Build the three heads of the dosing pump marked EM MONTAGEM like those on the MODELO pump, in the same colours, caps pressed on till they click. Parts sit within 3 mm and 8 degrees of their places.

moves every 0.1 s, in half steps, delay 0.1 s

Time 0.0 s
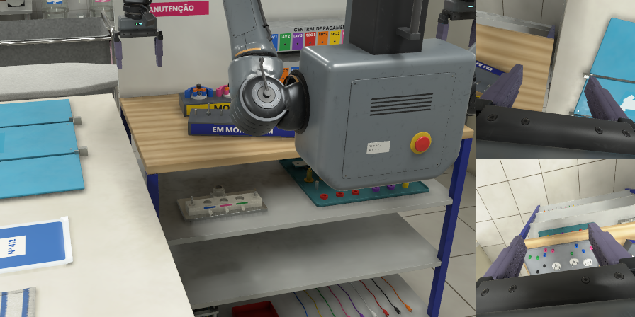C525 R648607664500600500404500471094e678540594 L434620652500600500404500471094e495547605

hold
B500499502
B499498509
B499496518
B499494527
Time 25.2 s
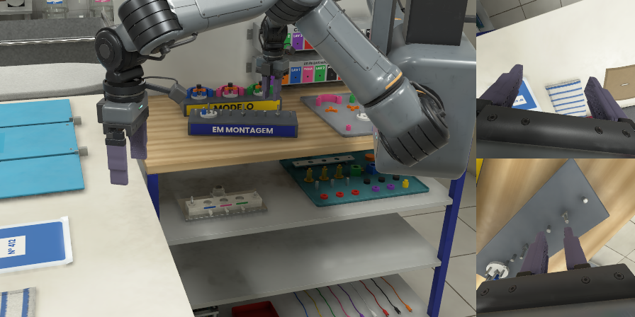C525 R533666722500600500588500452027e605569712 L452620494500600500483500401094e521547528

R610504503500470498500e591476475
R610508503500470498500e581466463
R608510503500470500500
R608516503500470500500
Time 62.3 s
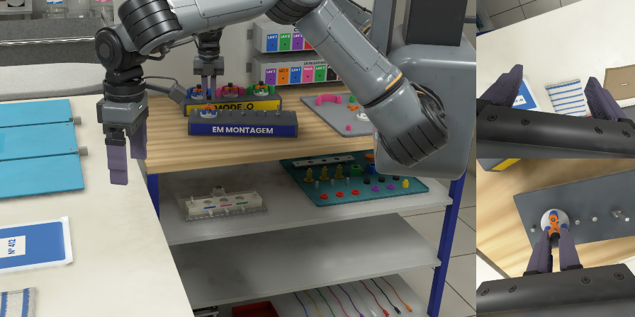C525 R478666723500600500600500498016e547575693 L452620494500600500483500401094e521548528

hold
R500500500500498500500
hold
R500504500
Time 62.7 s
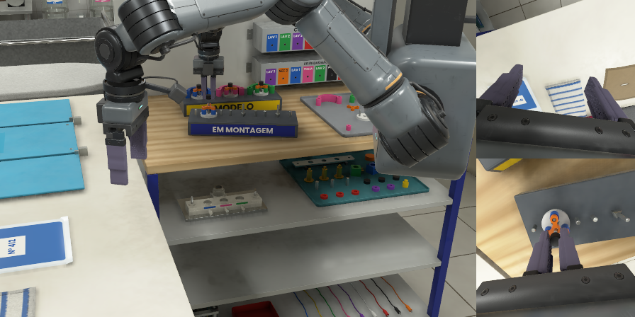C525 R478666723500600500600500499016e547575693 L452620494500600500483500401094e521548528

R502514501
R502520501
R500520500
R498516500
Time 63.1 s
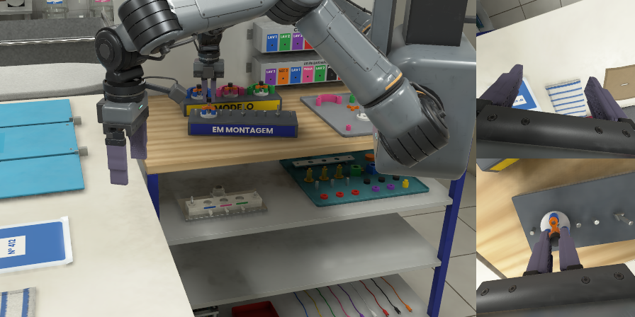C525 R478670723500600500600500498016e546577694 L452620494500600500483500401094e521548528

R500514500
R500514500500500500510
R500508500500500500508
hold
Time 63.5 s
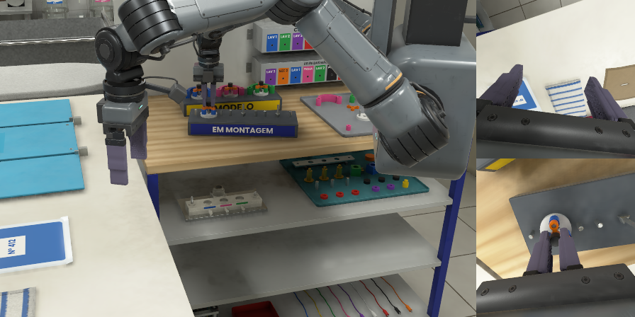C525 R478672723500600500600500498016e546578694 L452620494500600500483500401094e521548528

hold
hold
hold
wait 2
R500488500
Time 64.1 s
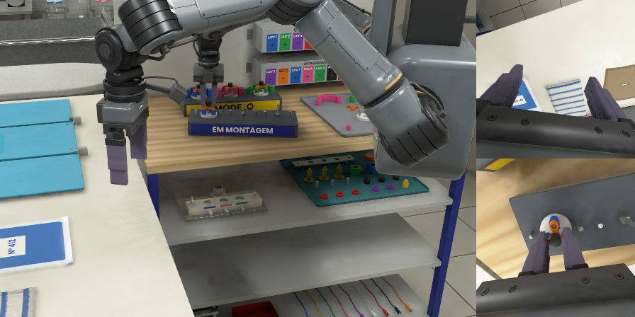C525 R478672723500600500600500498024e546578694 L452620494500600500483500401094e521548528

R500476500
R500478500
R500488500
R502496500
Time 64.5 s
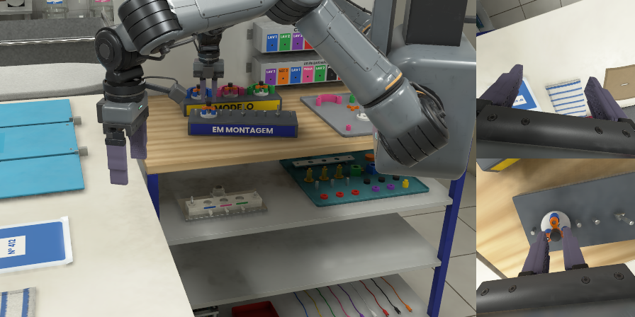C525 R478668723500600500600500498024e547576693 L452620494500600500483500401094e521548528

R500498500
hold
R500500500500500500476
hold
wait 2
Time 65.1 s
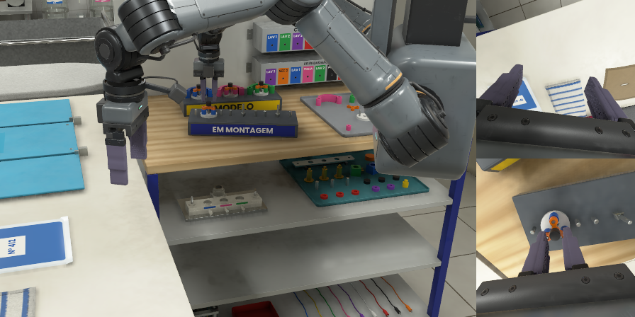C525 R478668723500600500600500498022e547576693 L452620494500600500483500401094e521548528

hold
hold
hold
R500506500
